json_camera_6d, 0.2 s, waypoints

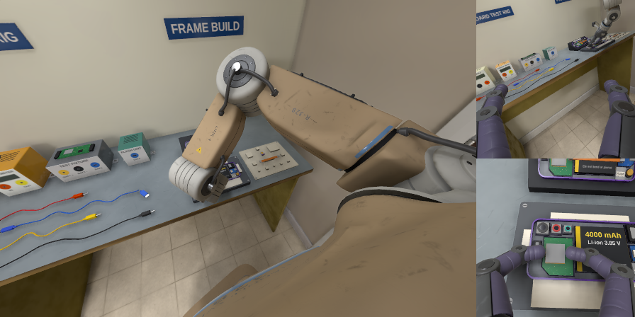R -127 76 601, -27 6 96, 92 -27 27, 25, tips 0 -21 130, 0 21 130. L -474 425 73, 12 -66 74, 96 28 9, 126, tips 0 75 146, 0 -74 147. Base. Head -37 45. Camera 1331, 0 -70 -71
{"right": {"position": [-0.127, 0.076, 0.601], "rotation": [-0.278, -0.961, -0.015, 0.923, -0.271, 0.273], "gripper": 0.025, "thumb": [0.000, -0.021, 0.130], "index": [0.000, 0.021, 0.130]}, "left": {"position": [-0.474, 0.425, 0.073], "rotation": [0.264, -0.701, -0.663, 0.957, 0.278, 0.087], "gripper": 0.126, "thumb": [0.000, 0.075, 0.146], "index": [0.000, -0.074, 0.147]}, "base": [0.000, 0.000, 0.000], "head": [-0.647, 0.794]}

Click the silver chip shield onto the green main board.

{"right": {"position": [-0.127, 0.074, 0.598], "rotation": [-0.278, -0.961, -0.015, 0.923, -0.271, 0.273], "gripper": 0.016, "thumb": [0.000, -0.016, 0.130], "index": [0.000, 0.016, 0.130]}, "left": {"position": [-0.474, 0.425, 0.073], "rotation": [0.265, -0.701, -0.663, 0.956, 0.279, 0.088], "gripper": 0.126, "thumb": [0.000, 0.075, 0.146], "index": [0.000, -0.074, 0.147]}, "base": [0.000, 0.000, 0.000], "head": [-0.645, 0.794]}
